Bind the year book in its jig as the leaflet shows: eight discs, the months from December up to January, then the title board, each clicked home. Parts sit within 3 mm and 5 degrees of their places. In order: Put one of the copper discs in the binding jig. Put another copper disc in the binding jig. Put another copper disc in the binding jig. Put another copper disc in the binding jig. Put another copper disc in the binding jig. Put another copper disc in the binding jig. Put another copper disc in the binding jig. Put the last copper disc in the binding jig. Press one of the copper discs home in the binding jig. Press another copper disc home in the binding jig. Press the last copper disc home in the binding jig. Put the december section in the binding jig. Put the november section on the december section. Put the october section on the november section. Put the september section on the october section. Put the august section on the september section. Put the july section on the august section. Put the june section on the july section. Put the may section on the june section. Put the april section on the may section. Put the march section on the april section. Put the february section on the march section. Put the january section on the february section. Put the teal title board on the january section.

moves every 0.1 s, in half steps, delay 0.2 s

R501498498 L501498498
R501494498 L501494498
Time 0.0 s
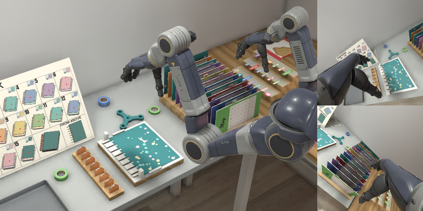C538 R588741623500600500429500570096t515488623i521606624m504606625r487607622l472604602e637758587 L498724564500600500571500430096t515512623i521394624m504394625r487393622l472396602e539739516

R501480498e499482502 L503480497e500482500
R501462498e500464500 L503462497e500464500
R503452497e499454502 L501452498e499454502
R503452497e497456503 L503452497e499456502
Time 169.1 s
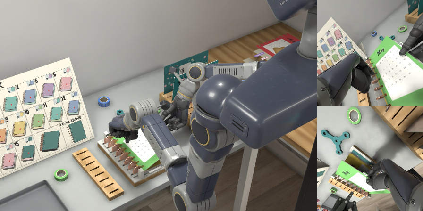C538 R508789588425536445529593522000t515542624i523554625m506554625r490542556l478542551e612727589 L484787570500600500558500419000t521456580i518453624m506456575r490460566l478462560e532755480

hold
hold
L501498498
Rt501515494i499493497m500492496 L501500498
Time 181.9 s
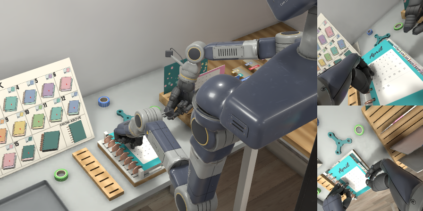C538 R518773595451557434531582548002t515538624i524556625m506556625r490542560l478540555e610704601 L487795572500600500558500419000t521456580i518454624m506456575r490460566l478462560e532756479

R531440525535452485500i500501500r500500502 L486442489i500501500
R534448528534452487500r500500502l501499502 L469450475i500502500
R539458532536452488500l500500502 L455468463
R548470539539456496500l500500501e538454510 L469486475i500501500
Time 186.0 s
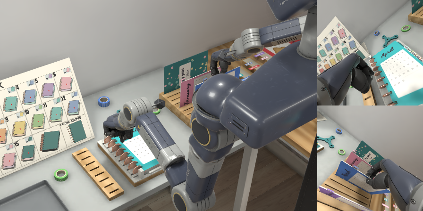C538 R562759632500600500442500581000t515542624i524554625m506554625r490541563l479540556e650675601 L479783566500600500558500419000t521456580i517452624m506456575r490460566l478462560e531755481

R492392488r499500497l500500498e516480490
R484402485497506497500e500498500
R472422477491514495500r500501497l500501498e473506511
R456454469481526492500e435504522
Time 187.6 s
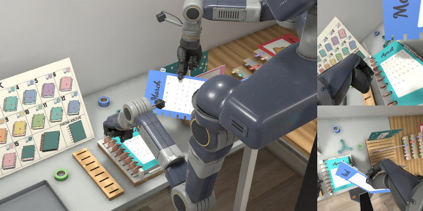C538 R523746600479575437522566572000t515542624i524554625m507554625r490543556l478542551e607684604 L479783566500600500558500419000t521456580i517452624m506456575r490460566l478462560e531756481

R471562466472542519500e515568494
R477566468474542520500e525574492
R479568472475542521500e527572489
R479570472475540521500
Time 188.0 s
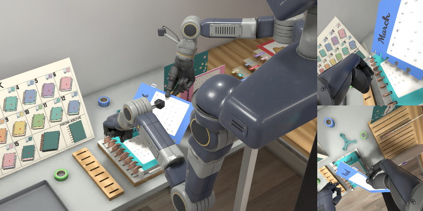C538 R515760593450556434532583546000t515542624i524554625m507554625r490543556l478542551e609699602 L479783566500600500558500419000t521456580i517452624m506456575r490460566l478462560e531755480

R480570474476538519500
R485564480483528515500
R493552489492516509500
R499528494499508504500
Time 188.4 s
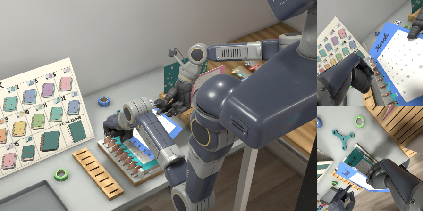C538 R509774588426536443529593522000t515542624i524554625m507554625r490543556l478542551e615715597 L479783566500600500558500419000t521456580i517452624m506456575r490460566l478462560e531755480

hold
hold
R498512496498500499500
R494524495497500497500
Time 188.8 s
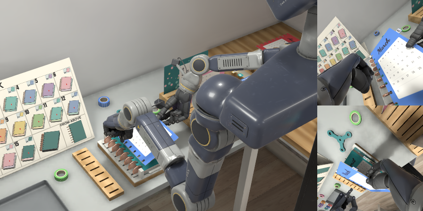C538 R509778587423534446528594520000t515542624i524554625m507554625r490543556l478542551e616717596 L479783566500600500558500419000t521456580i517452624m506456575r490460566l478462560e531755480

R495522496497500497500
R503514500e491502498
R503508500e494498501
R500502503
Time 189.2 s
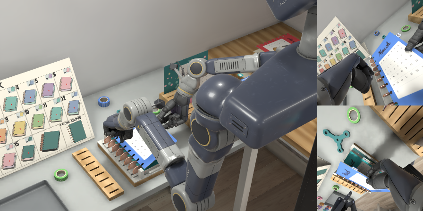C538 R508783587424535445530594518000t515542624i524554625m507554625r490543556l478542551e613719595 L479783566500600500558500419000t521456580i517452624m506456575r490460566l478462560e531755480

R499500502
R499498502
R497498503
R500500503
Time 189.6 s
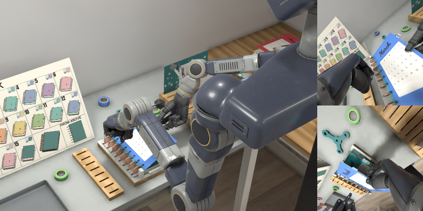C538 R507783588424535445530594518000t515542624i524553625m507554625r490543556l478542551e612719595 L479783566500600500558500419000t521456580i517452624m506456575r490460566l478462560e531755480

R504502498
R505506494 L503500500
R505512494 L509506505
R503518497503500497500 L518512510
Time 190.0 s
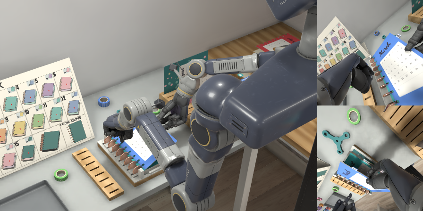C538 R508784588424535445530594518000t515542624i524553625m507554625r490543556l478542551e612719595 L479783566500600500558500419000t521456580i517452624m506456575r490460566l478462560e531755480

R503520500 L524518515
R504520501503500497500 L527520517
R504520501504500495500 L526518516
R503518500 L523514513
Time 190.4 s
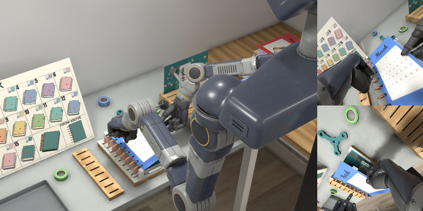C538 R508789588425537446531593519000t515542624i524554625m507554625r490543556l478542551e611721593 L483787570500600500558500419000t521456580i517452624m506456575r490460566l478462560e531755480

R503510497501500498500 L512508507
R501502498
hold
hold
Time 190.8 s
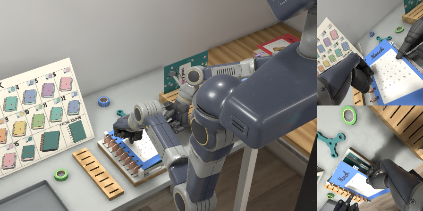C538 R508792588425539446533592521000t514542624i524554625m507555625r490543556l478542551e610721593 L486789572500600500558500419000t521456580i517452624m506456575r490460566l478462560e532755480

Rt502514494i498493497m499491495 L503508500
Rt501505498i499498499m500497498 L503518500
Rt500499500i500501500m500501500 L503522500
Rt500498500i500502500m500502500 L501518498
R507498501t500497500i500502500m500503500 L501510498
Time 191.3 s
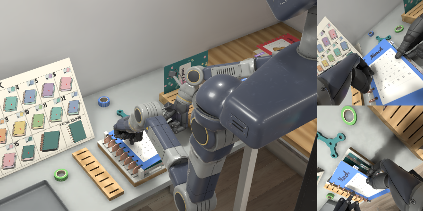C538 R508792588425539446533592521000t515542624i524555626m507555625r490543556l478542551e610721593 L486792572500600500558500419000t521456580i517452624m506456575r490460566l478462560e532755480

R512498504 L501506498
R518498512 L503508497
R523492516501496498500i500499499 L503510497
R523460516508482494500m500498499e504466521 L503512497
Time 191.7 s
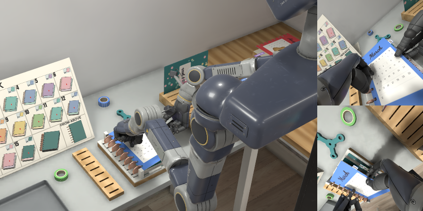C538 R510792589425539446533592521005t514539624i524559626m507559626r490543556l478542551e612722593 L486793572500600500558500419000t521456580i517453624m506456575r490460566l478462560e532755480

R519428515516468490500t500499500i500499499m499497499r500499502l500499501e489440532 L503510497
R517418517520460488500i500499500r500498506l501497503e482430532 L503510497
R520422516524458486500l501498505 L503508497i500498501
R527428517528456484500r500500503 L504496495
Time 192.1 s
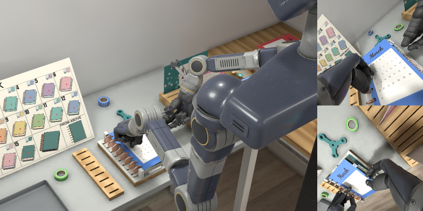C538 R515781593437548438533588534004t514538624i524557625m506557625r490542557l478541551e612711599 L486794572500600501558501419000t521456580i518454624m506456575r490460566l478462560e532756480

R532432518533452485500r500500505l500500502 L502480494i499496501
R535436518535452485500l500501503 L495458493
R537440518535452485500r500499503e491432511 L486444489i500499500
R543448517535452485500r500500502l500500502e498434509 L469454475
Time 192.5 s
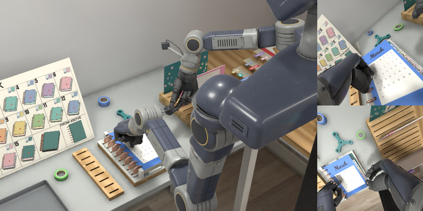C538 R522767597467568435526573563004t514538624i524556625m506556625r490541563l478539556e610696603 L486791572500600500558500419000t521456580i517453624m506456575r490460566l478462560e532756480

R549458519536454488500r500500501l500500501e516442508 L455470466
R559470522538456498500e548450511 L469486475i500498501
R572480525541456507500t501500500l501500501
R584492527540456512500
